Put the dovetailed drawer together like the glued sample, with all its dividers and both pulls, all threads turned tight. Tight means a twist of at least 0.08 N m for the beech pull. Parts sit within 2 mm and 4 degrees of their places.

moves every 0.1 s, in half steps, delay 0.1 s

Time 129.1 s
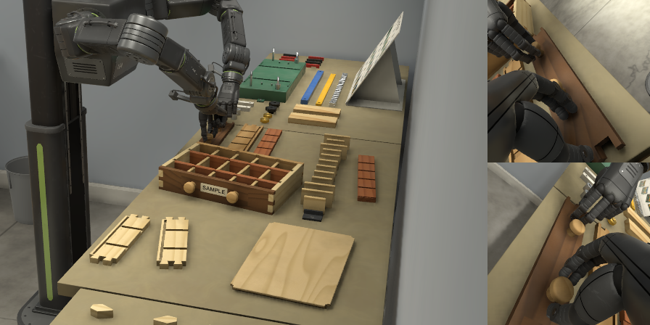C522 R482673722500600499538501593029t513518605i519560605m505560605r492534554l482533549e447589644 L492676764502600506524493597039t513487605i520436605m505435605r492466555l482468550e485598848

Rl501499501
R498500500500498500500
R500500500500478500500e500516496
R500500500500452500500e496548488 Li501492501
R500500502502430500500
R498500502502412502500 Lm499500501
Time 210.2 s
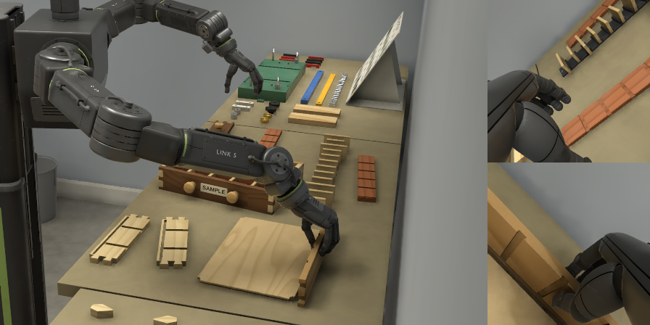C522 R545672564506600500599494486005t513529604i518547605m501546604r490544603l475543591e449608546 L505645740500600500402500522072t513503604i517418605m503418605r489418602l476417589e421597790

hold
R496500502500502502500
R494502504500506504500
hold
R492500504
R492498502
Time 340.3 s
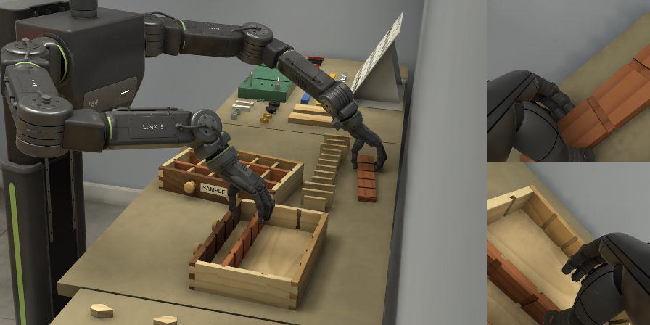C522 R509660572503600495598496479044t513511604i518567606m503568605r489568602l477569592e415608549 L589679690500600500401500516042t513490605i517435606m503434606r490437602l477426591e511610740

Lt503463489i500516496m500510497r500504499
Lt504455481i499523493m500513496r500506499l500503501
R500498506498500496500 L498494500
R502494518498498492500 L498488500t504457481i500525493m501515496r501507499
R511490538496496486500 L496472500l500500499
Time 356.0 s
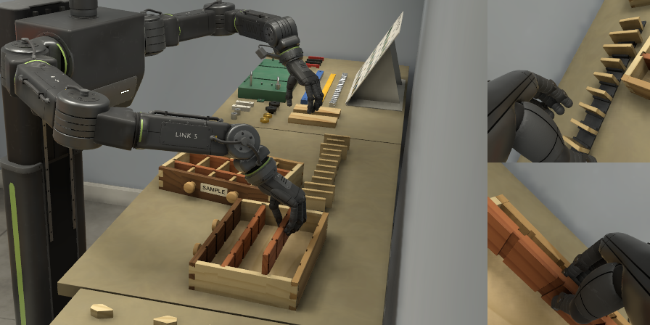C522 R528662565503600500598497482005t513527604i518546606m504545605r490543602l477542592e429607557 L542640693499600500429499571058t513496604i517425605m503425605r489424602l477423591e486601773

hold
R498498500
Rt501539477m499493497l502498499
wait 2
R498504500e502496502
R498510500
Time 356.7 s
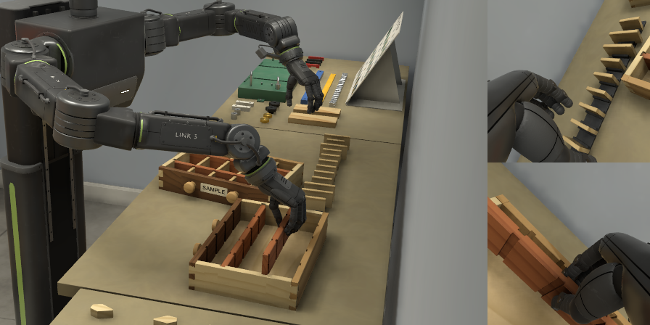C522 R528662565503600501598497482005t513527604i518546606m503545605r490543602l477542592e429607557 L542640693499600500429499571058t513496604i517425605m503425605r489424602l477423591e486601773

R498520500m501494497
R496528500
R496534500 L498498500500500498500
R496538498
R498536498
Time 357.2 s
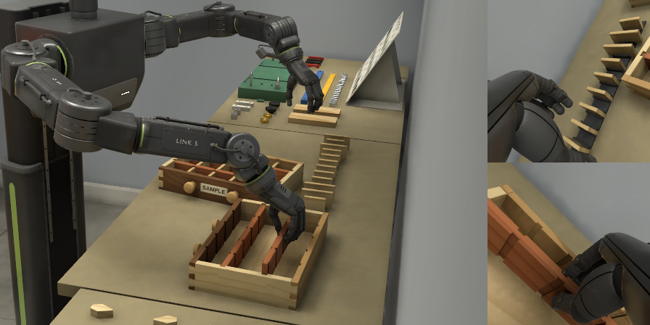C522 R528667565503600501598497482005t513527604i518546606m503545605r490543602l477542592e430609557 L542640693500600500429500571058t513496604i517425605m503425605r489424602l477423591e486602773

R498532500
R498526500
R498518500
hold
hold
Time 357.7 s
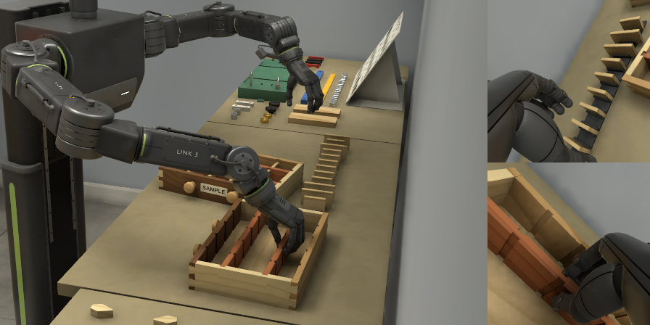C522 R528673565503600501598497482005t513527604i518546606m503545605r490543602l477542592e431612558 L542640693500600500429500571058t513496604i517425605m503425605r489424602l477423591e486602773

R496502500
hold
Rt501538478l501498499
hold
L496498498i500499500
Lt500503500i501496500m500497500r500507499l500501500
Lt500509500i502490500m501493500r501526491l502516502
Lt500512499i502488499m502488500r502540472l505535492
Lt500511499i501493500m502488500r502533459l506543470
Li501495499r501516465l503526459
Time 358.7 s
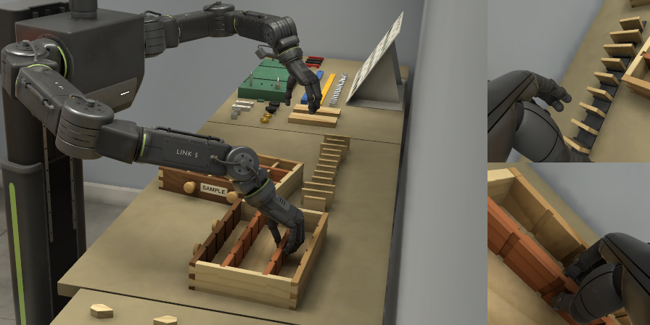C522 R528673565503600501598497482005t513527604i518546606m503545605r490543602l476542592e431612558 L542640693500600500429500571074t513504604i519416605m504419605r490451592l479441592e486602773

Ll501508470
Ll500499487
Lr500500497
Rt500522492i499486494m500497499r501496498l501499500 L500500502500502500500t500495501i500504500m500505500l500499497
Rt501500500i500499500m500499500r500499500l500500501 L504504506500506498500t500489501i500510500m500511500
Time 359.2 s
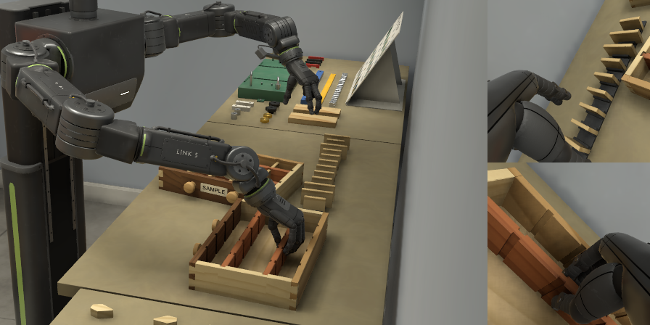C522 R528673565503600501598497482005t513527604i518546606m503545605r490543602l476542592e431612558 L542640693500600500429500571081t513510603i520414605m505411605r491467556l482468552e486602773

Rt500499500i499501500m500501500r500501500l500501500 L510510514502512496500t500488501m500512500
Rt499499500i499502500m500502500r500502500l499502500 L519518522502520492500t500488500m500512500
Rt499499499i499502499m500503499r500503500l499504500 L529526531502528490500t500489500i500506499m500512500
Rt499499500i500503500m500503500r500503500l500504500 L537532541504536486500t500488500i500511500m500512500
R498494500t499494499i500510499m500509500r500510500l500513500 L541536547504542484500t500488500i500511500m500512500
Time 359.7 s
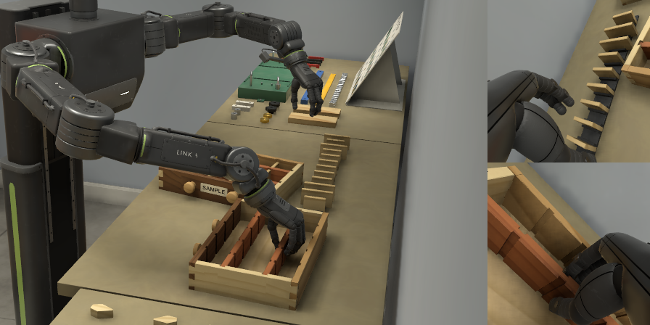C522 R528673565503600500598497482011t513524604i518548606m503548605r490546603l476545592e431612558 L546643697504600501439502579052t513493605i520427605m505429605r491467555l482467550e485602774

R498484500t499490500i500514500m500514500r500515500l500516500 L543538549504544484500t500490500i500511500m500505500
R496466500t500490500i500514500m500514500r500517500l500515500 L543538549504544484500t500497500i500505500m500505500
R492446498t500494500m500510500l500510500 L543538549506544482500t500497500i500505500m500504500
R480432497t500498500l501507499e482462484 L543538549506544482500t500497499m500503499
R462426491i500501500 L543538549506544482500t501486497i500508499m500507498r501499498l501500498
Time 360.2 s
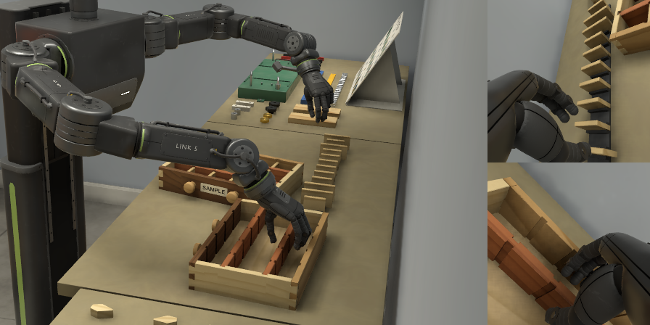C522 R528668565503600500598497482037t513514604i518564606m503564605r490565603l476564592e430611557 L556652707515599500466505594030t513482605i520440606m505440605r491467555l482467550e484603775

R444434488502502502500 L543538549504544482500t500498500i500502500m500502500r501500500l501500500
R428450486 L543538549504544482500t500502501i500499500m500499501
R428466486 L545538549506546482500r500500501
R440482488500502502500 L545538549506546482500
R458490491 L543538547506544484500
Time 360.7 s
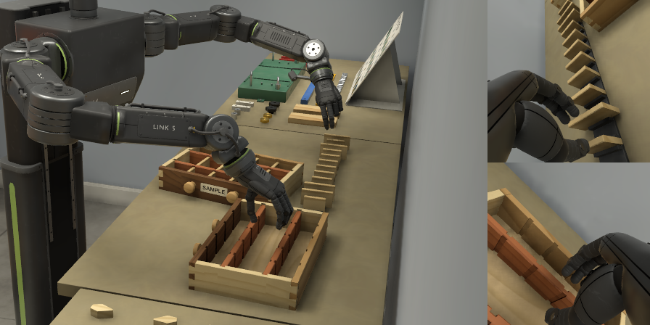C522 R516657562503600501598497481038t513514604i518565606m503565605r490565603l477567591e420604551 L566660717526597497497504600026t513480605i520441605m505441605r492466555l482467550e489604771

L539534543504538484500
L531528535504532488500
R494498500 L523520525504524490500
L512510516
L504504508502508496500
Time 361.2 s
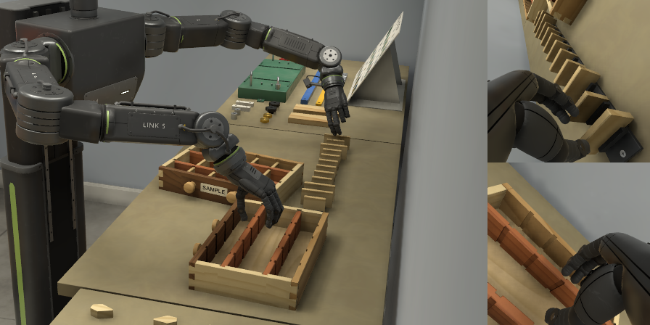C522 R513656562502600501598498480038t513514604i518565606m503565605r490565603l477567591e415603549 L573666725533594492522501598027t513480605i520441605m505441605r492466555l482467550e496606764

hold
hold
L498498500
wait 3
R496500498
hold
hold
L498520500t500493500i500505500m500505500
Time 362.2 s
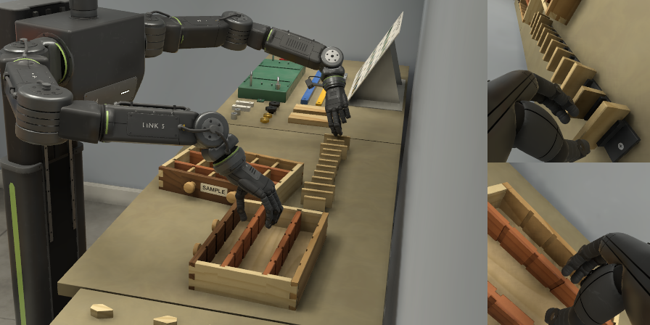C522 R512656562502600501598498480038t513514604i518565606m503565605r490565603l477567591e415603549 L574667726533594492524500597027t513480605i520441605m505441605r492466555l482467550e497607763

L498540500
L498540500i500505500m500506500e512508486
Lt500494500i500506500m500506500
Lt500495500i500505500m500506500
Lt500495500i500506500m500506500
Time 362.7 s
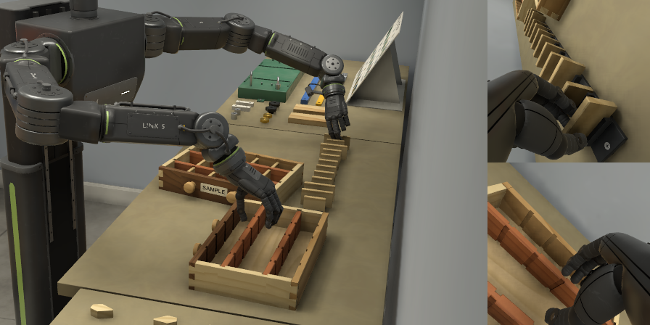C522 R512656562502600501598498480038t513514604i518565606m503565605r490565603l477567591e415603549 L574673726533594492524500597011t513472605i520448606m505448606r492466555l482467550e498608762

Lt500494500i500506500m500506500
Lt500497500i500506500m500506500
Lt500495498i500502499m500502499
R498500500 L498494498t501488496i499504498m499504497r500500498l500500498
L498482500t502482493i498506497m499506496
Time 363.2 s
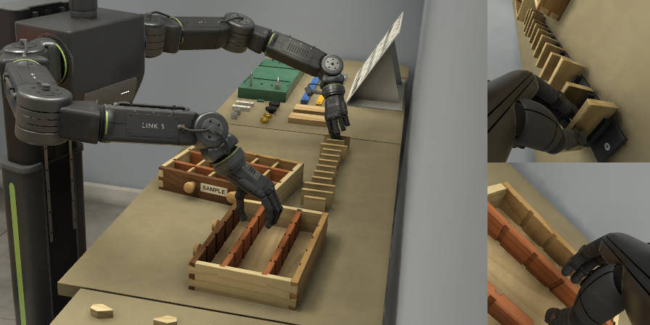C522 R512656561502600501598498480038t513514604i518565606m503565605r490565603l477567591e415603549 L574672726533594492524500597005t513470605i520453606m506453606r492466555l482467550e498608762

L496462498i498507497m499507496r500500497l500500498
L496434496i498509497m500509496l500500498
L494412492r500500498
L487408476t501484494r500500498l501500498
L481418455r500500498
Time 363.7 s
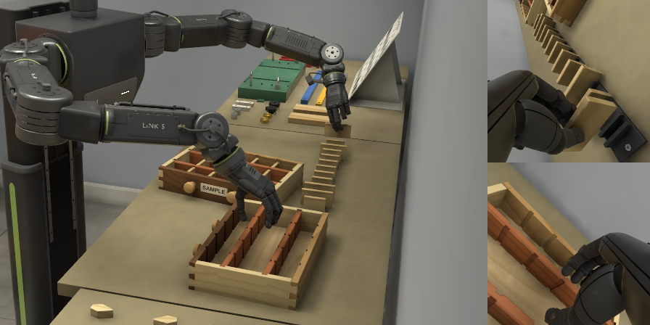C522 R512656562502600501598498480038t513514604i518565606m503565605r490565603l477567591e415603549 L574662725534594492524500597003t513468605i520452606m506453606r492466552l482467547e497605763

L470442425500500502500
L461464401500502502500r500500498l500500498
L455482381
L451492371500502502500e516494486
L448496367498502502500r499499499l500499499e521494477
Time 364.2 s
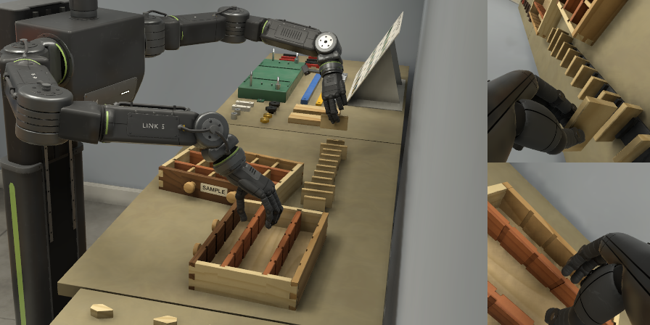C522 R512656562502600501598498480038t513514604i518565606m503565605r490565603l477567591e415603549 L568653708533594492524500597003t513468605i520453606m506453606r492466549l482467545e495603765

L448498367498502504500e527492469
L448498367e533494463
L448498367e535494453
L448498367498504502500r500499499l500499499e538492443
L446498367e542490437
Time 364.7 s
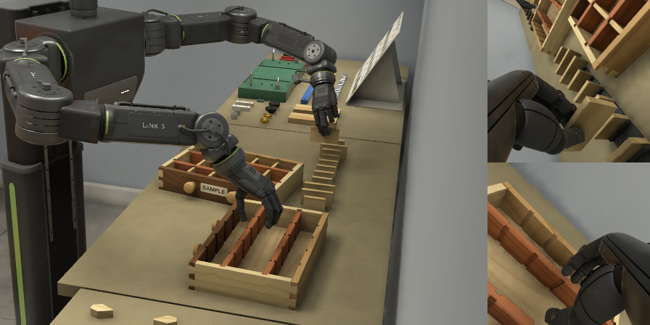C522 R512656561502600501598498480038t513514604i518565606m503565605r490565603l477567591e415603549 L558653680531595492525500597003t513468605i520453606m506453606r491466548l482466544e500601759

L448498369500504502500e542488431
L446500369500502502500e544488421
L448498369500502502500e542490415
L448500367498502502500e540486407
L448498367498502502500
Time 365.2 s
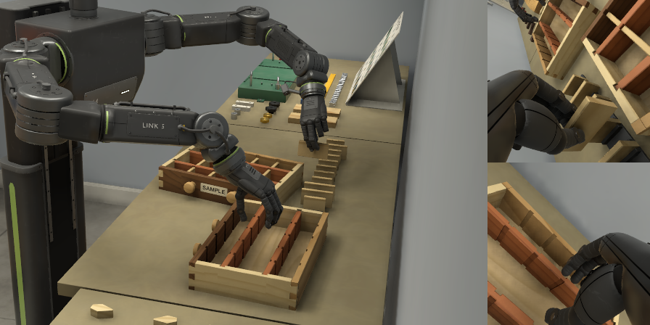C522 R512656561502600501598498480038t513514604i518565606m503565605r490565603l477567591e415603549 L548653653529595492527500596003t513468605i520453606m506453606r492465547l482465543e509599745

L448498367498502502500
L448498369498502502500
L448498369498502502500
L448498369498502502500e515492378
L448498369498502502500e507492376
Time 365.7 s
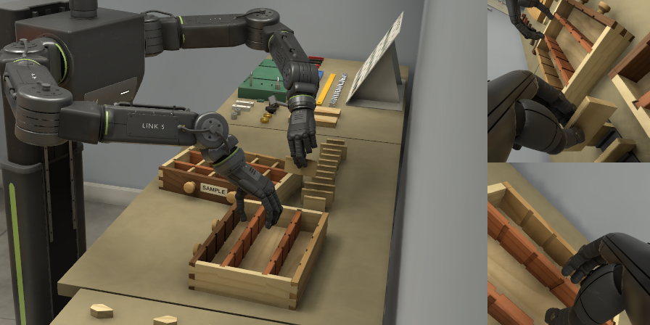C522 R512656561502600501598498480038t513514604i518565606m503565605r490565603l477567591e415603549 L539653626527596491528501596003t513468605i520453606m506453606r492465547l482465543e515597724

L448498367500502502500e498498370
L448500369500502502500e490504370
L451500371e482510370
L453504377498502502500e475514379
L459512395e471518395
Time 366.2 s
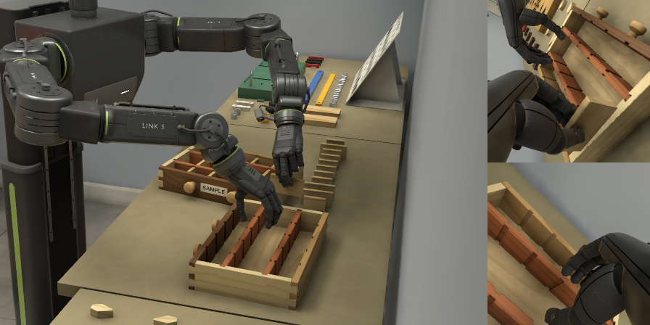C522 R512656561502600501598498480038t513514604i518565606m503565605r490565603l477567591e415603549 L529653599525596491530501595003t513468605i520453606m506453606r492465547l482465543e515596699

Re506498502 L466520415
L478522445
L487522470
L494516490
hold
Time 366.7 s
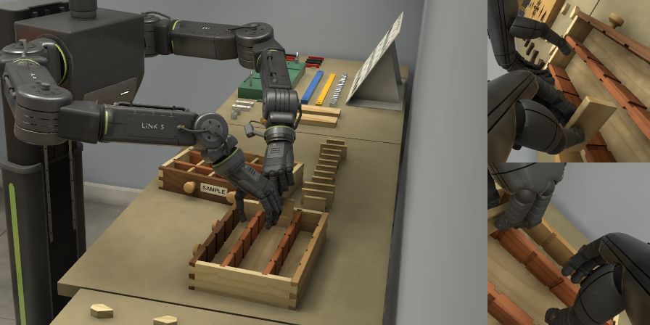C522 R512656561502600501598498480038t513514604i518565606m503565605r490565603l477567591e415602549 L524657584524597490530502595003t513468605i520453606m506453606r492465547l482465543e511599682

hold
hold
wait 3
L500498506
hold
hold
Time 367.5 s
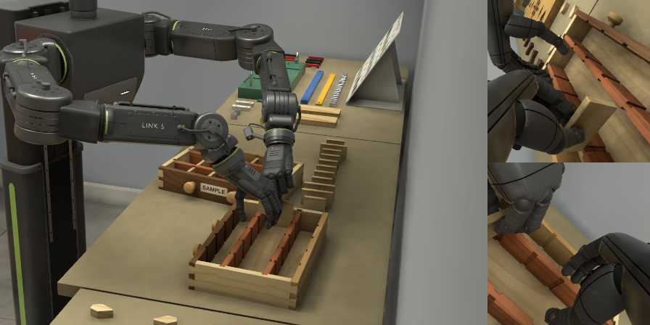C522 R512656561502600501598498480038t513514604i518565606m503565605r490565603l477567591e415602549 L524658584524597490530502595003t513468605i520453606m506453606r492465547l482465543e510599682

Lt502484494r500499499
hold
hold
L498500504500502502500
L498504504500504504500
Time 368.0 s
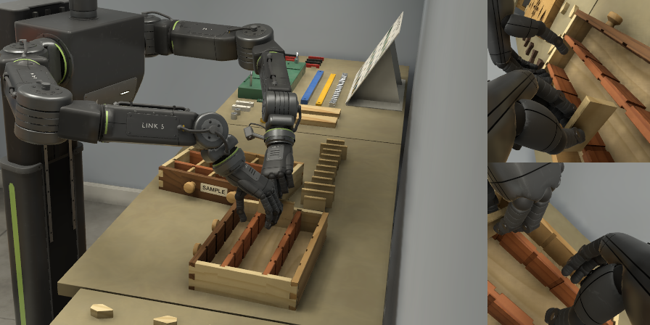C522 R512656561502600501598498480038t513514604i518565606m503565605r490565603l477567591e415602549 L524658584524597490530502595003t513468605i520453606m506453606r492464547l482465543e510599682

L498506504
L500508504500502504500
L498510504
L500510502
L500508502
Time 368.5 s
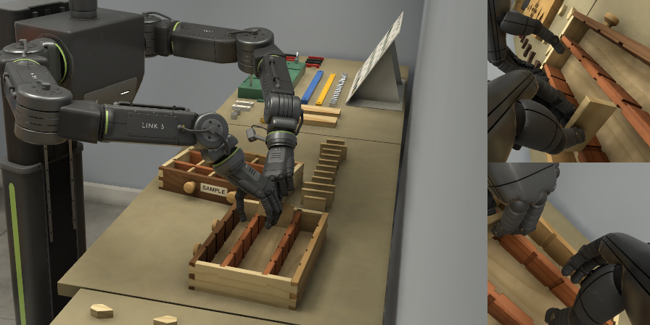C522 R512656561502600501598498480038t513514604i518565606m503565605r490565603l477567591e415602549 L524660585522597490532503595003t513468605i520453606m506453606r492464547l482465543e511602682

hold
L500502502498500494500
L498502504498500488500
L496504504496500484500
L492504504494500482500
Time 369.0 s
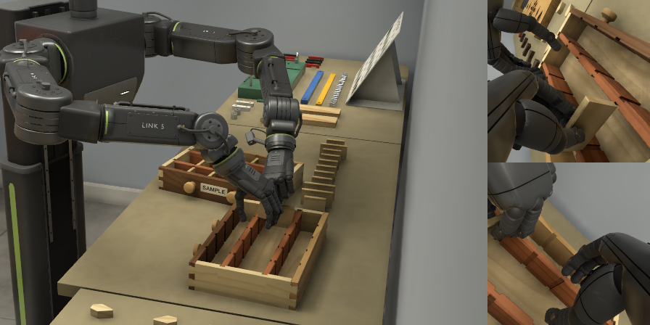C522 R512656561502600501598498480038t513514604i518565606m503565605r490565603l477567591e415602549 L524661584525596489532502595003t513468605i520453606m506453606r492464547l482465543e510602682

L494506504
L494504504
hold
hold
hold
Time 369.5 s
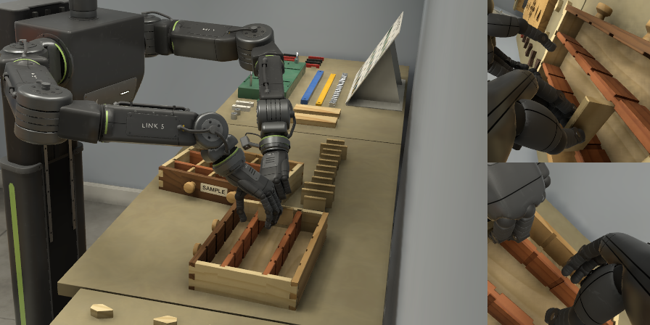C522 R512656561502600501598498480038t513514604i518565606m503565605r490565603l477567591e415602549 L523662585531594487532503595003t513468605i520453606m506453606r492464547l482465543e511600683

L498506504
L498514504
L498528504
L498538502
L498542502500500498500
L496538504
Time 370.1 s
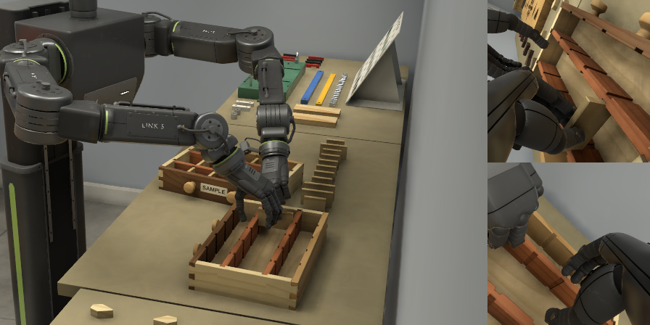C522 R512656561502600501598498480038t513514604i518565606m503565605r490565603l477567591e415602549 L523666585531594487532503595003t513468605i520453606m506453606r492464547l482465543e511602682

L498528504
L498518504
hold
hold
hold
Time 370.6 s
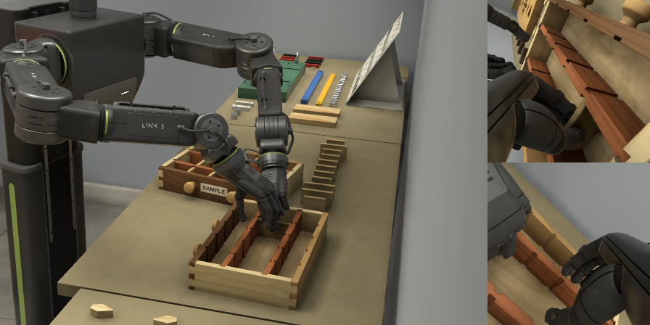C522 R512656561502600501598498480038t513514604i518565606m503565605r490565603l477567591e415602549 L523672585532594487532502595003t513468605i520453606m506453606r492464547l482465543e510605682

hold
Lt501492498i500504499m499505498
L500504502t500499500i500500501m500501500
Lt500501500i500499500m500499500
L498502504t500501500i499498500m500498500
L498498504t500502499i499498499m500498499
L498494504t500502499i500497499m500497499
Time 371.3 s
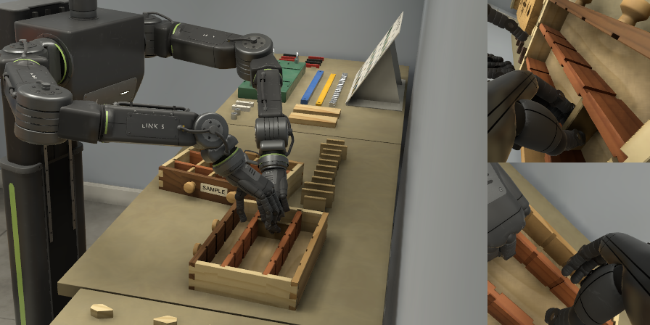C522 R512656561502600501598498480038t513514604i518565606m503565605r490565603l477567591e415602549 L523672585532594487532502595007t513471605i520451606m506451606r492464547l482465543e510606681

L498482502t500508499i500493499m500492499r500501503l500502502
L498468504t500510500i500490500m500490500l500501502
L500448508t500508500i500492500m499493500r500502506l500502505e506470512
Re504500500 L502434518i500496500r500501503l500500503e509460520
L511432538t500501500l500500502e513456540
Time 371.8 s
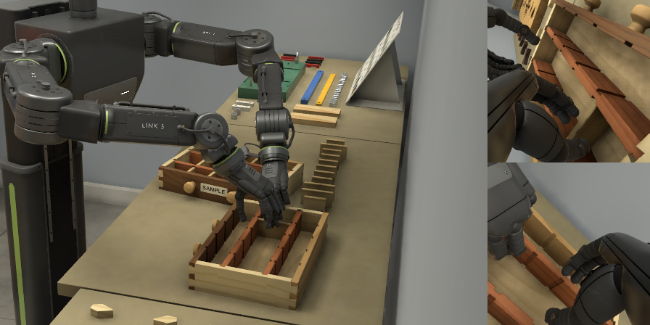C522 R512656561502600501598498480038t513514604i518565606m503565605r490565603l477567591e415602549 L523667585532594487532502595026t513480604i519441606m506441605r492466551l482467546e511603682

L520442561r500500502l501500501
L532462591500498500500
L539482611l500500501
L545494625r500500502l500500501e521496615
L548502631502498500500l500500501e515502614
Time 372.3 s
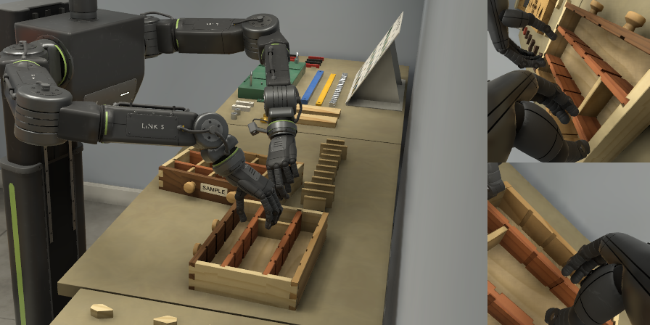C522 R512656561502600501598498480038t513514604i518565606m503565605r490565603l477567591e415603549 L529658600532594487531502595027t513481604i520441605m505441605r492466554l482467548e515596696

L548504633l500500501e507504618
L548506635502496502500r500500501e499508618
L548504635
L548504635
L548504633502498500500l501501501
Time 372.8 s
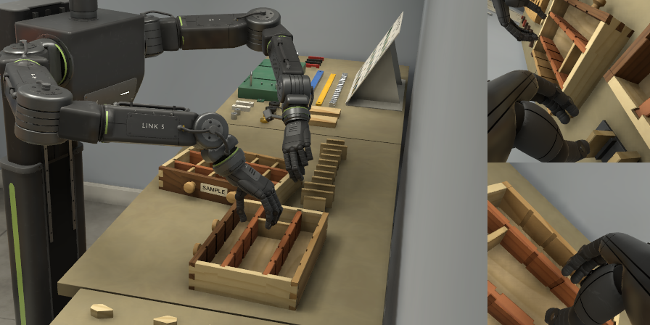C522 R512656561502600501598498480038t513514604i518565606m503565605r490565603l477567591e415603549 L539659627532594488530502595027t513480604i520441605m505441605r492466555l482467549e516596720

L548504633502498500500e475520603
L548504633e471518595
L548504633502498500500e466514589
L548506633502496500500e464514581
L548502631e464514573
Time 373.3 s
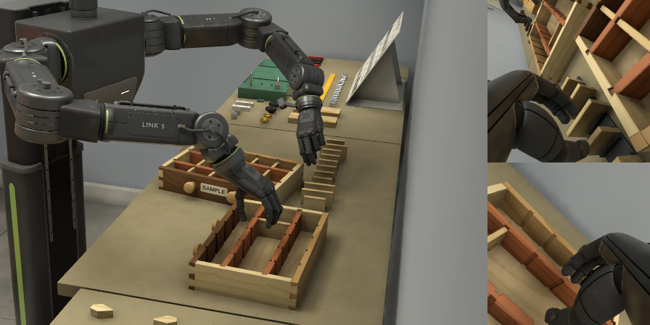C522 R512656561502600501598498480038t513514604i518565606m503565605r490565603l477567591e415602549 L549660654532594489529502596027t513480604i520441605m505441605r492466556l482468550e510600742

L548502631e464512565
L548502631502498500500
L548502631
L547502629502496500500
L547504629
